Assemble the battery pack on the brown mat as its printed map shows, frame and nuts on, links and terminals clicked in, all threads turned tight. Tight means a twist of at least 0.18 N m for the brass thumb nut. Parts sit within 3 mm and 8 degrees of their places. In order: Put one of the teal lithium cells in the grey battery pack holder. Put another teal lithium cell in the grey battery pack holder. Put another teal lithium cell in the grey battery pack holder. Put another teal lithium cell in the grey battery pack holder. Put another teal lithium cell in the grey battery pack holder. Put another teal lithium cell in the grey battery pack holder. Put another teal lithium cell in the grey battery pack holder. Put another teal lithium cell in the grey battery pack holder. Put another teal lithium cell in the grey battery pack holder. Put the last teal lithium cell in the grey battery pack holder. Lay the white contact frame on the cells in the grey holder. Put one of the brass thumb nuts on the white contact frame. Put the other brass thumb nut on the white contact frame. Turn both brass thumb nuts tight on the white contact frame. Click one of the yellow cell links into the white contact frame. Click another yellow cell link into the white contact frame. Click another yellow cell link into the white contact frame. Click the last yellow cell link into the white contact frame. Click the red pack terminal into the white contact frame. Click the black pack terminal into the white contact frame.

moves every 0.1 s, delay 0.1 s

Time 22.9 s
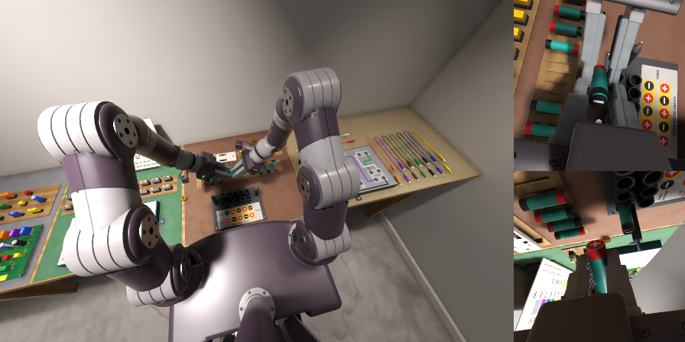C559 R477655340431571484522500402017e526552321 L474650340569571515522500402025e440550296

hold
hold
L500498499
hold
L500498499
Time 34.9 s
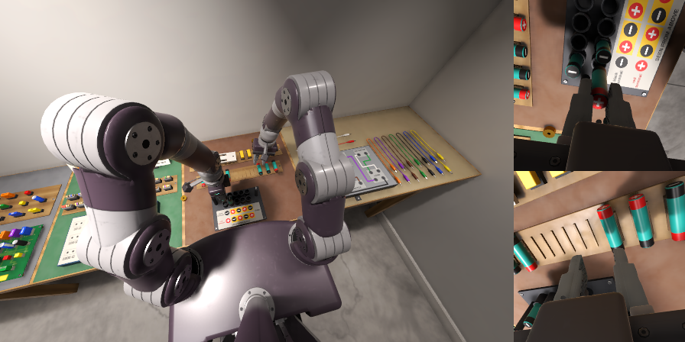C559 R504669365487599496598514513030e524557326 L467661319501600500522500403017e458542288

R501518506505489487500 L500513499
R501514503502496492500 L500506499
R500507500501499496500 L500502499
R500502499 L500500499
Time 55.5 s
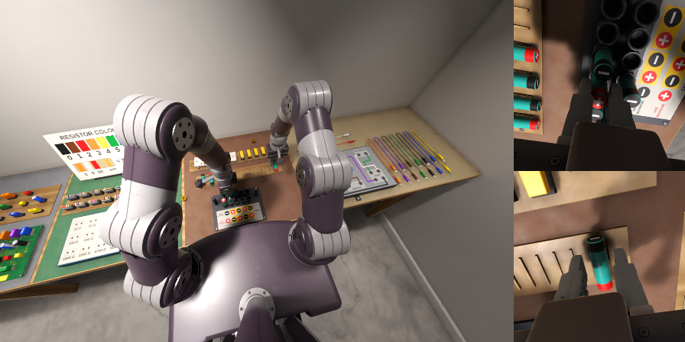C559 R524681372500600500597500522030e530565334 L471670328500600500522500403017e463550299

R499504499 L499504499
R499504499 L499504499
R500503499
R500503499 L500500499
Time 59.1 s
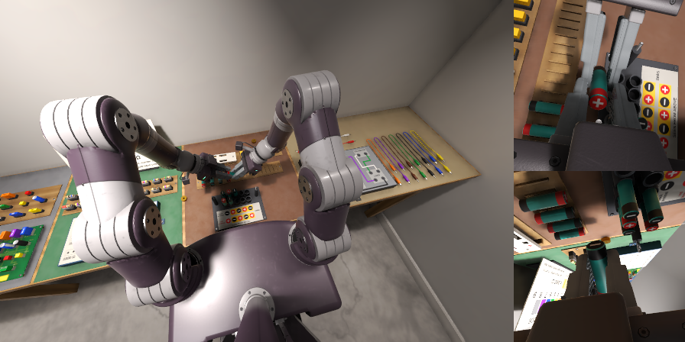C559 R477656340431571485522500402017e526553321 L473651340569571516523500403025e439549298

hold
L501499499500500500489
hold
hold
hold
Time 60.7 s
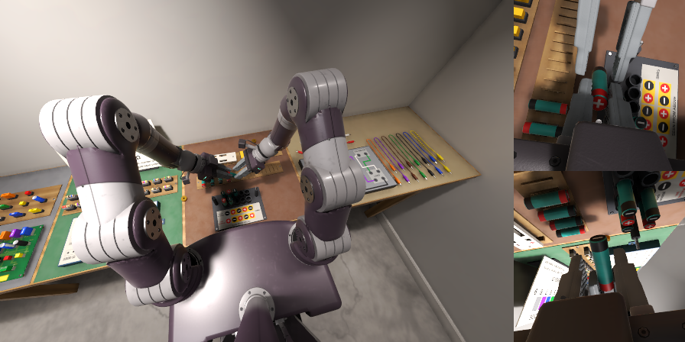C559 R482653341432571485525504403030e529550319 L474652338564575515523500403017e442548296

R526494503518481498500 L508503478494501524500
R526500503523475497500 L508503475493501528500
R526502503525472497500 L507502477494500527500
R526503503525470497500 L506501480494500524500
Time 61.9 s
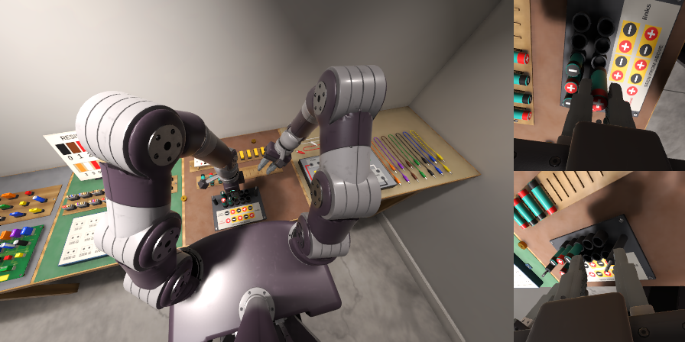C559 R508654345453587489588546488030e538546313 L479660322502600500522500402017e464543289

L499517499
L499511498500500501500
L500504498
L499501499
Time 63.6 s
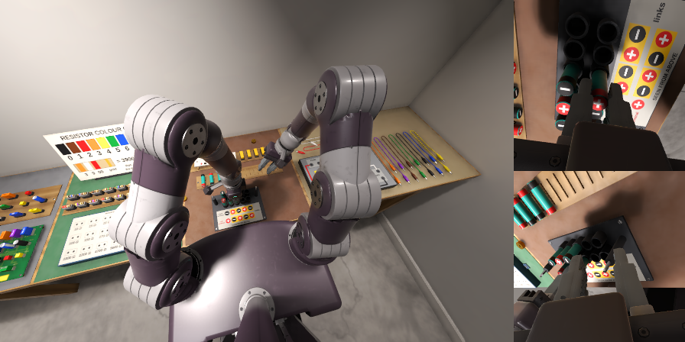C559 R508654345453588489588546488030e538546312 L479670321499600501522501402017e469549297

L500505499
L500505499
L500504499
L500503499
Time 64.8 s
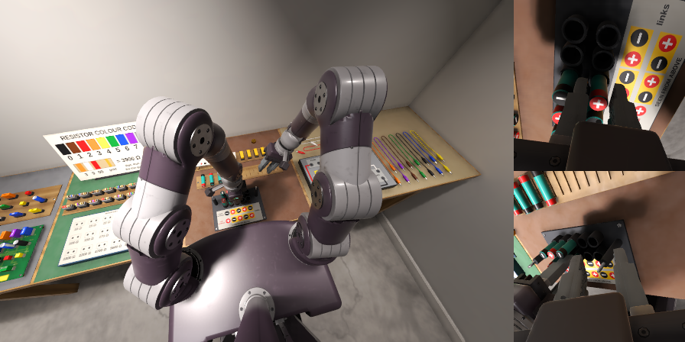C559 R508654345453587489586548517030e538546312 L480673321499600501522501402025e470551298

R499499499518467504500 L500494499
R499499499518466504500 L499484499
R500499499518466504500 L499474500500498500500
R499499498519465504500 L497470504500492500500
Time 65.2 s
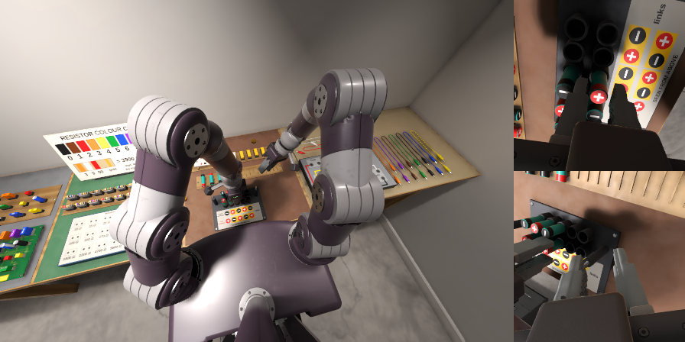C559 R508654345453588489563542565030e538547311 L480667322499600501523501403025e468547294

R499499498519466504500e500499501 L496472509500484500500e493491489
R499499499518466504500 L493482516500475500500e491496496
R500500500518466504500 L491493522500467500500e493502506
R500500499518466504500 L490499524500462500500
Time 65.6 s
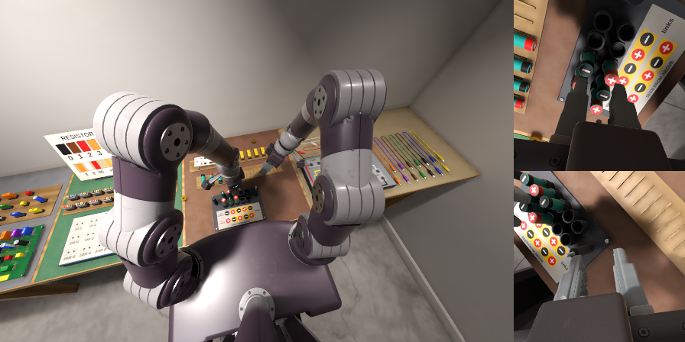C559 R508653345453588489521523595030e538547311 L477659328499600500553501415025e464544292

R500499499517468504500 L490499525501461500500
R500499498514473504500 L490499524501462500500
R500499499511480503500 L490499524501461500500
R500499499506489501500 L490500524501461500500
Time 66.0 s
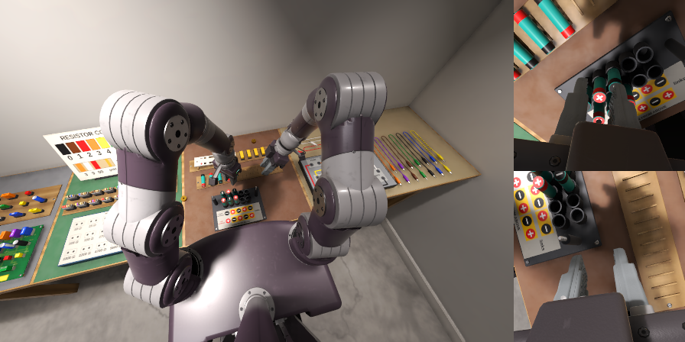C559 R508654345453588489481502598030e538547310 L473659338499600500590501457025e461547298

R499499499 L490500525500461500500
R499499499 L490501524500464500500
L491505523501467500500
L492513520501476500500
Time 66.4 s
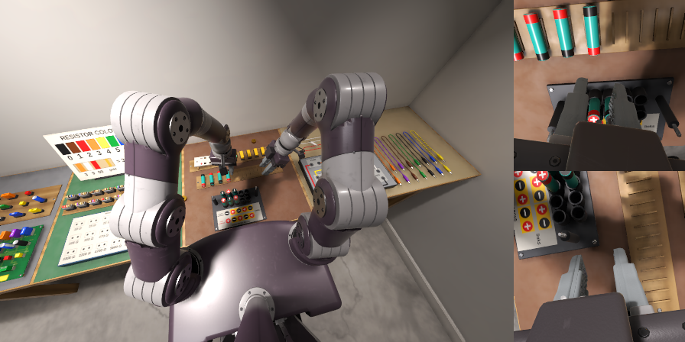C559 R508654345453588489478500598030e538547310 L469661349500600500600500508025e459551304

L492522519501485500500
L493528517
L494530514
L496524510
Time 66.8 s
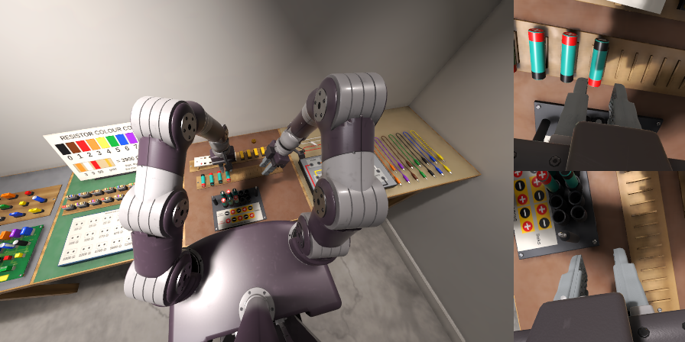C559 R508654345453588489478501598030e538547310 L466671356500600500598500521025e459561312

L497516506
L498507502
hold
hold
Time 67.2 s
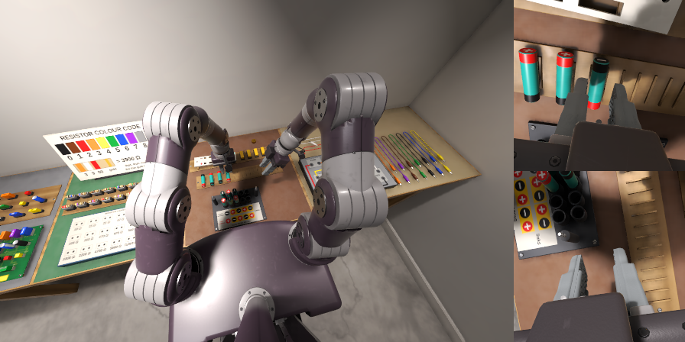C559 R508654345453588489478501598030e538547310 L466676358500600500598500521025e459564315

L500499499
L500500499500500500505
L500502499
L499504499500499500500
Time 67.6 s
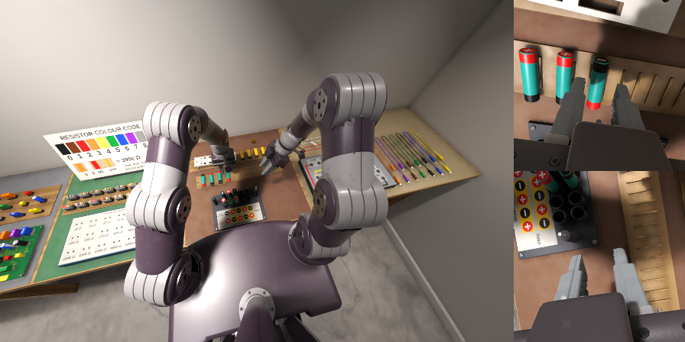C559 R508654345453588489478501598030e538547310 L466676358500600500598500521030e459564315

L499508499
L499512499500499500500
L500514498
L500513499
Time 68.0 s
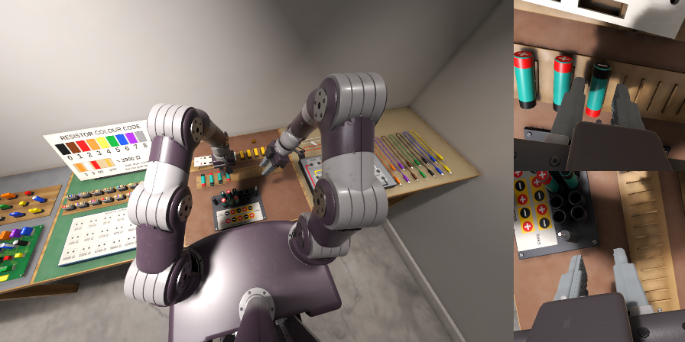C559 R508654345453588489478501598030e538547310 L466681358500600500597500522030e459568317

L500509499
L499505499
hold
L500500499
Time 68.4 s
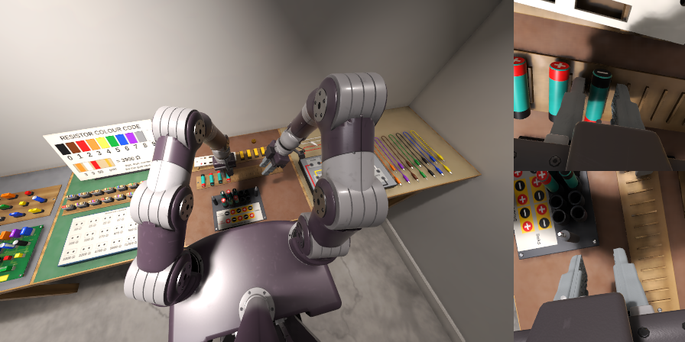C559 R508654345453588489478501598030e538547310 L465684358500600500598500522030e459570319

hold
hold
L499499499500500500484
hold
L500499499
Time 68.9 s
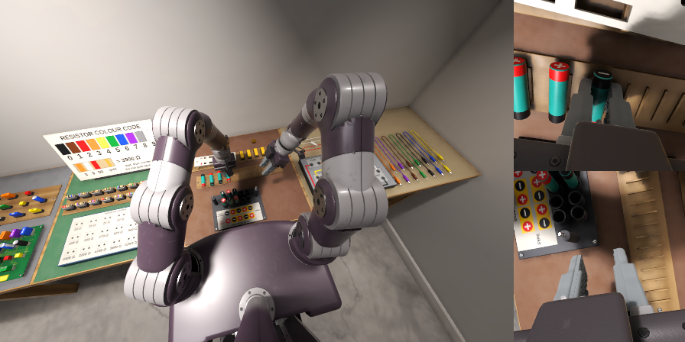C559 R508654345453588489478501598030e538547310 L466684358500600500598500522017e459570319

hold
L500498499500500500496
L500494499
L500486498501498498500
L500478495501495495500
L501468490502488488500
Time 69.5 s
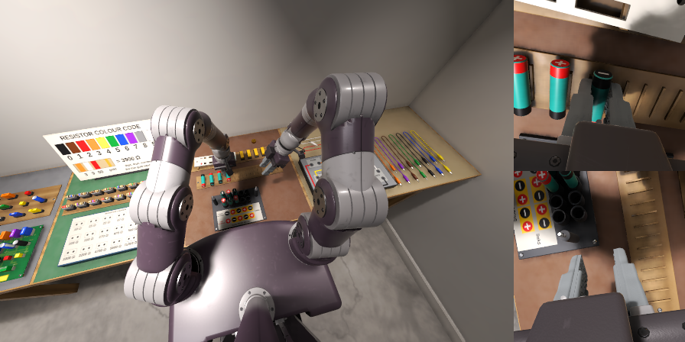C559 R508654345453588489478501598030e538547310 L466680358501600501597498524017e458566316

L503461485502481482500
R497497499500500501500 L504461482500474478500
R493493499500500503500 L506467482497470477500
R483482498499500507500 L507477485494467478500
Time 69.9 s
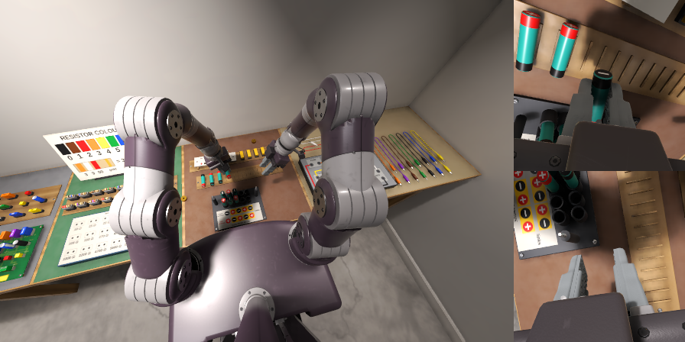C559 R507653345452587489478501598030e538547310 L467666352526596506582475551017e449553306

R473473497498500511500 L508486487491467481500
R467472497497500513500 L509491487488467482500
R465477496497500513500 L509492488486467482500
R468488495498500511500 L508492488484467481500
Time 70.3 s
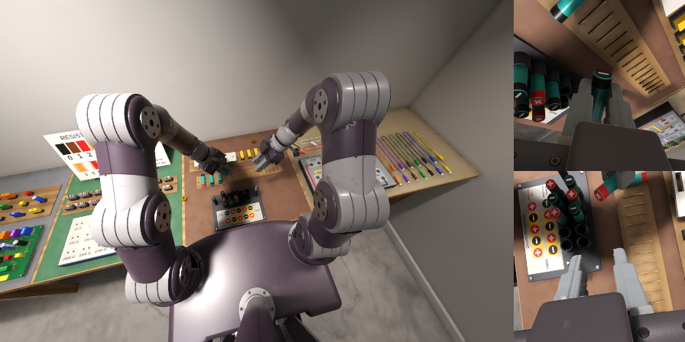C559 R496643344440579486478500598030e536545307 L471660347547588511541467585017e445551303

R474501494498500508500 L508492488483469481500
R478508494499500505500 L508493488482472482500
R480510494499500504500 L508493489483475483500
R485508495 L506494491486481487500
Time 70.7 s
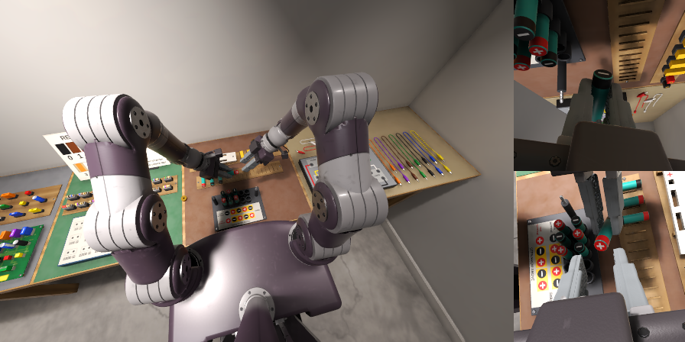C559 R485644342433573485478500597030e533548310 L474657342563576514494487599017e441552303

R490505497500500502500 L504495494491488491500
L502497496495494495500
R499500498
L500500499500500500500
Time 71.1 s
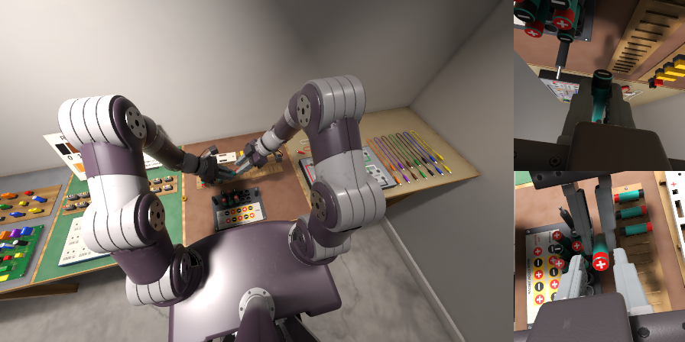C559 R482646342431571484478500597030e531549311 L475656340569570516477500597017e439552303

hold
R500500499
R500502499
R498504499
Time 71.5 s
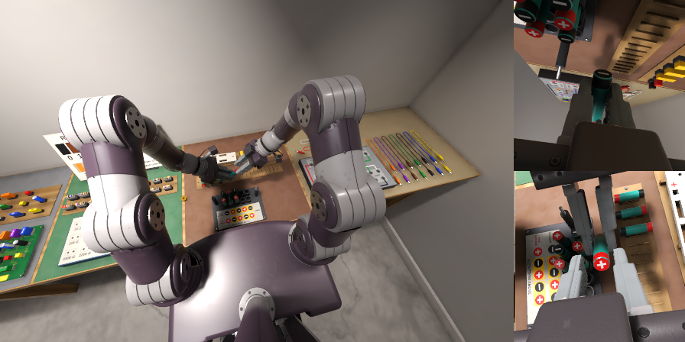C559 R482646341431571484478500597030e531550311 L475656340569571516477500597017e439552303

R496508499
R493511498
R493510497
R494506497
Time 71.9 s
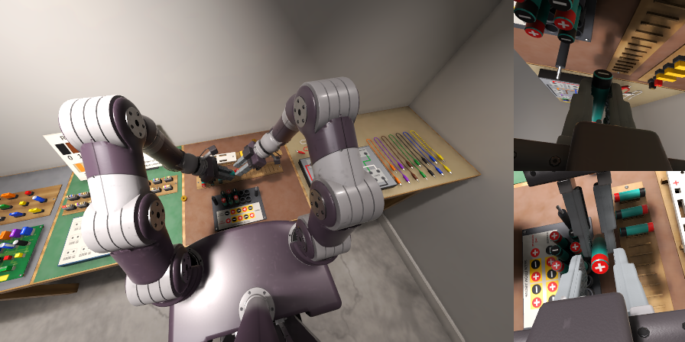C559 R480650341431571484477500597030e529552313 L475656340569571516477500597017e439552303

hold
hold
hold
R500500499500500500484
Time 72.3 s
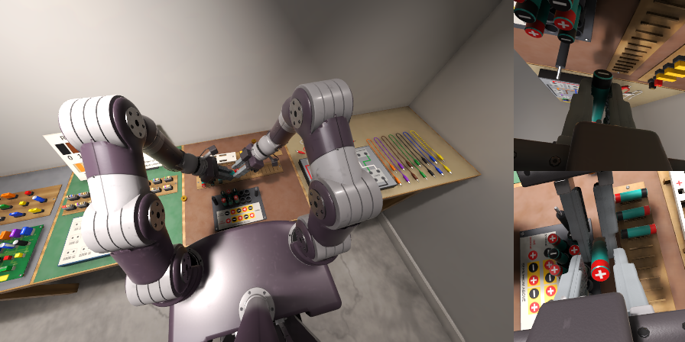C559 R478651341431571484478500597030e529552314 L475656340569571516477500597017e439552303

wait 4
R500499499500500500496
hold
hold
L501499499500500500513
hold
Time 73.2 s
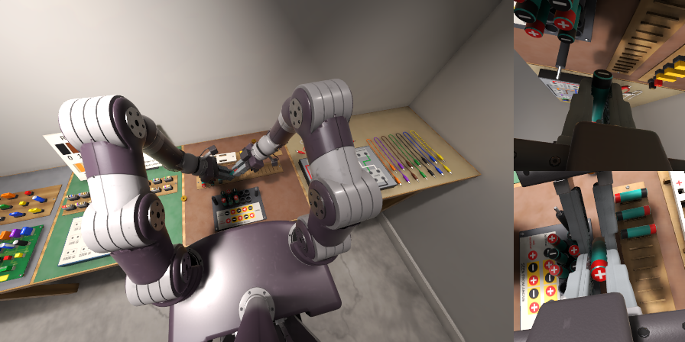C559 R478651341431571484478500597017e529553314 L475656340569571516477500597017e439552303

L500499499
R501500499 L498498498
R502500498501500498500 L493493497
R503500496501500496500 L488489497502502501500
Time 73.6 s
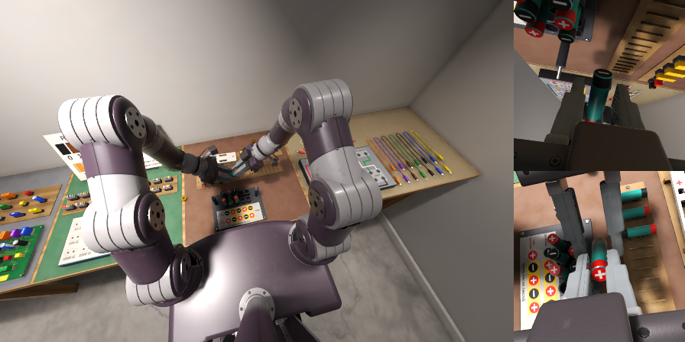C559 R479651341431571484478500597017e529552313 L475656340569571516477500597030e439552302

R506500489503500489500 L483491499506507505500
R510502483504500481500 L481496502511513508500
R515503478505500474500 L481503507516520512500
R517502476506500471500 L482510510519526515500
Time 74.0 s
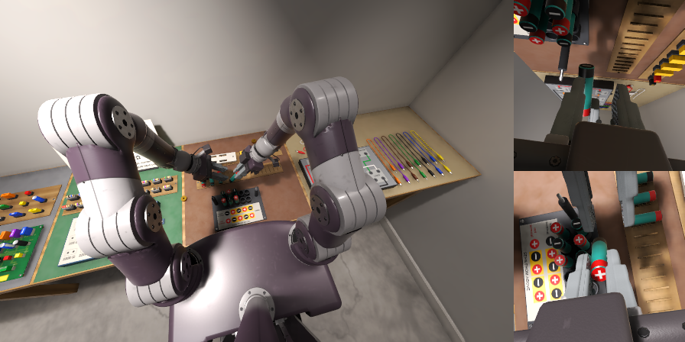C559 R482652336446583488478500598017e527546305 L468653341565574515490488599030e437550300

R517501478506499473500 L483515512519530517500
R514500482506499477500 L484515512518530517500
R512500485505500481500 L484514513517531517500
R510500487504500484500 L485514512515532517500
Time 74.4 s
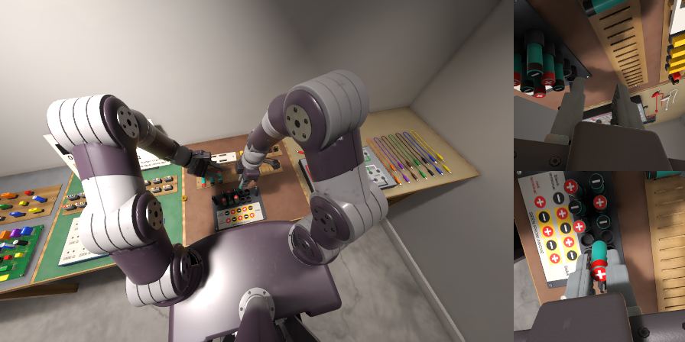C559 R488653328479598495478500597017e523540296 L460659346553584512536465586030e438552303

R508503489502500488500 L489514511512531519500
R507507492502500490500 L493514511510531521500
R505514495502500493500 L497514512506530523500
R503520497501500496500 L499514511503528523500
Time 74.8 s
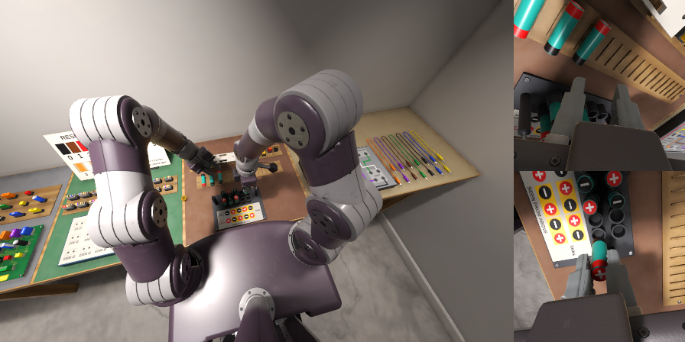C559 R491655324496600499478500598017e519541296 L456665351532594507579470554030e443555307

R502522498501500497500 L500518511501524522500
R501520499 L500520509499518519500
R500513499 L501518505498510513500
R500507499500500500500 L501513502499504508500
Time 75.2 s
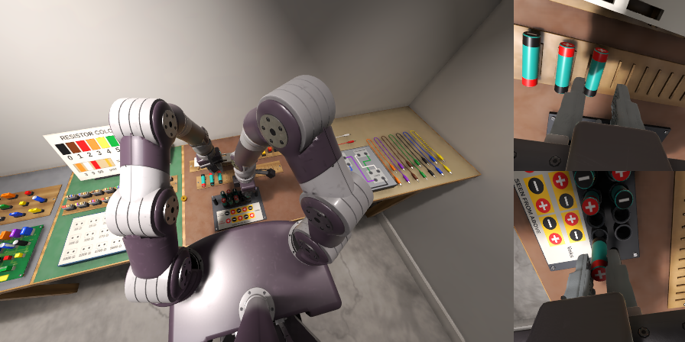C559 R491664324500600500478500597017e513545300 L456673356505600501597495526030e452561313

R500502499 L500507499
hold
hold
R501499499
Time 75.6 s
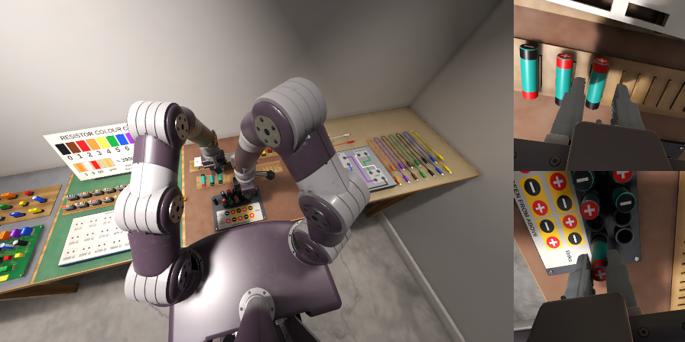C559 R491665324500600500478500597017e513546301 L456676356500600500597499524030e453563314

hold
R500501499 L500501499
R500503499501500499500 L500502499500501500500
R500504499 L500504499
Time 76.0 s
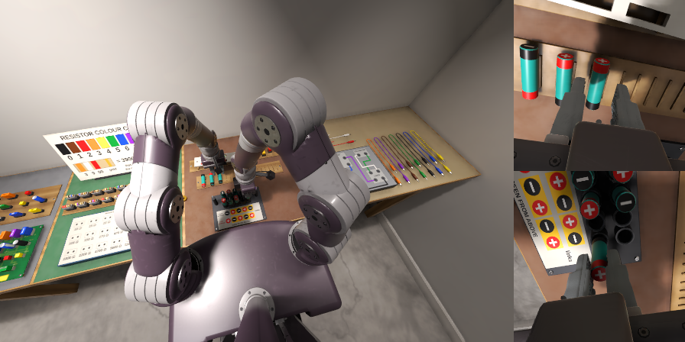C559 R491666324500600500478500597017e512546301 L456676356500600500597499524030e453563315

R500504499 L500504499
R500504499 L500504499
R501504499 L500504498500501501500
R501504499 L500505498
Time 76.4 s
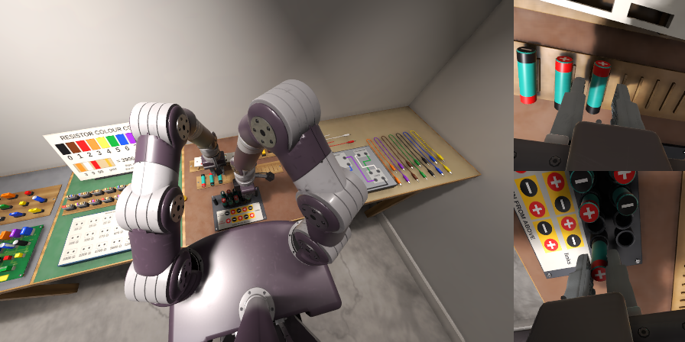C559 R491668324501600501478499597017e511548302 L456678356500600500597500523030e453564315

R500504499 L501505499
R500505499 L500505499
R500505499 L500504499
R500504499 L500504499
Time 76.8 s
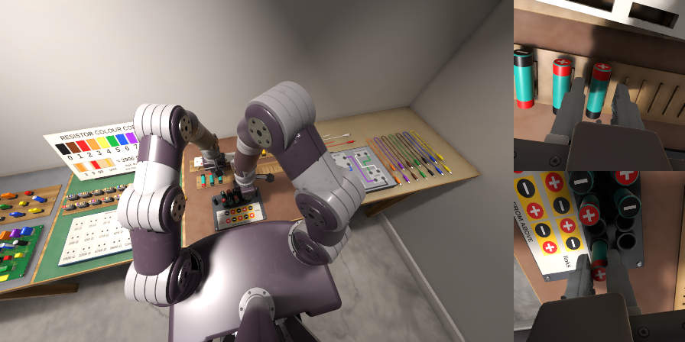C559 R491671324501600501478500597017e510549303 L456681356500600500597500523030e453566316

R500504499 L501504499
R501504499 L500504499
R501504499 L500504499
R500503499 L500504499
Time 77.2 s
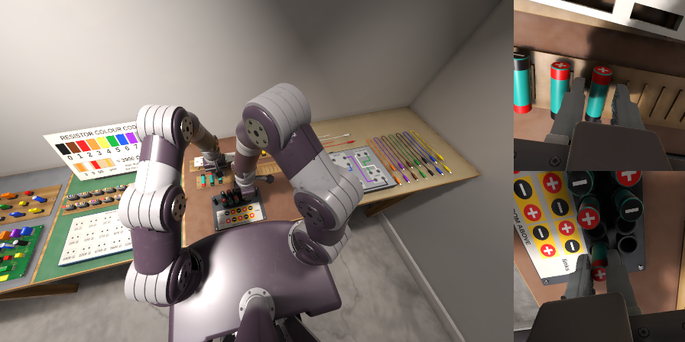C559 R491672324501600501478499597017e509550305 L456683356500600500597500523030e453567317

L501504499
hold
hold
hold
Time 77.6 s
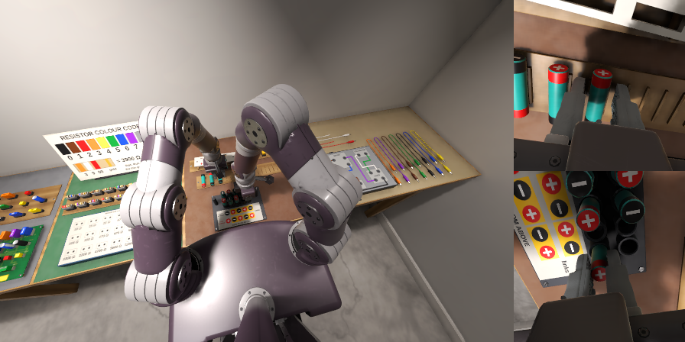C559 R491673324501600501478499597017e508551305 L456684356500600500597500523030e453568318

hold
R500499499500500500510 L500499499500500500484
R500499499500500500508
hold
hold
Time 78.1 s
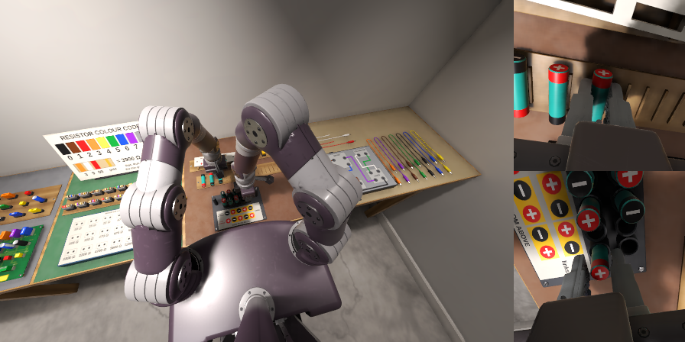C559 R491673324501600501478500597025e508551305 L456684356500600500597500523017e453568318

R501497499 L501498499
R501494499 L501495499500500500496
R501484501500500501500 L501487498501498498500
R502473505499500503500 L502479497501495496500
R504462512498500508500 L506469492501489490500
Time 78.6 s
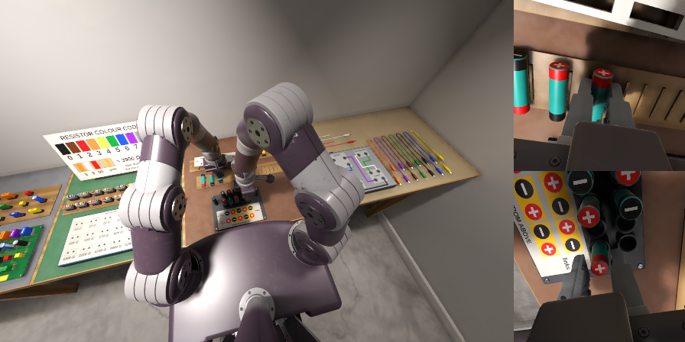C559 R491669324500600500478499597025e513547302 L456681355501600501597498525017e453565315

R506456520496500514500 L510462488502483483500
R508456529494500522500 L514461485501476478500
R508458535493500528500 L515466485498472477500
R506464535493500530500 L516476487494469478500
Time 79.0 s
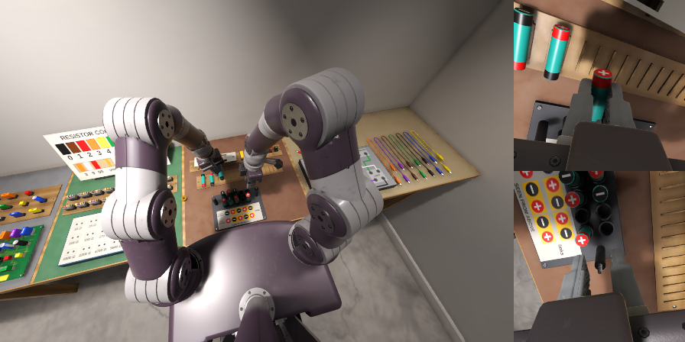C559 R494651334476597494478500597025e529541300 L460666351524597506584476549017e446554306

R502471529494500528500 L515485488491467480500
R495484518496500522500 L515490489489467482500
R489496507497500515500 L515492489487467482500
R486504498498500509500 L515492489485469482500
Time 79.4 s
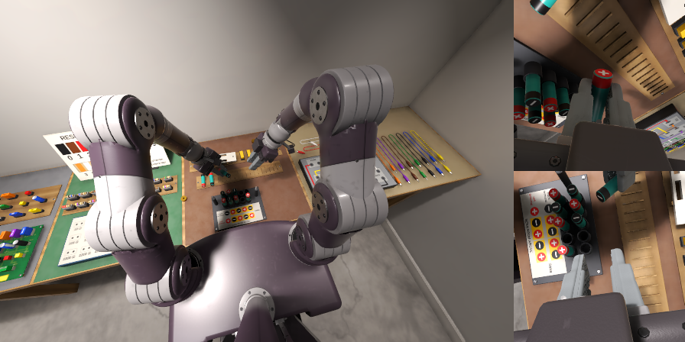C559 R494641344444582487477500597025e534543306 L466660346546588511544467584017e443551302

R485506495498501507500 L514492489484470482500
R484507495498501507500 L514492489483471482500
R484507495498500507500 L514492490482473482500
R485508495499500506500 L511494492485479485500
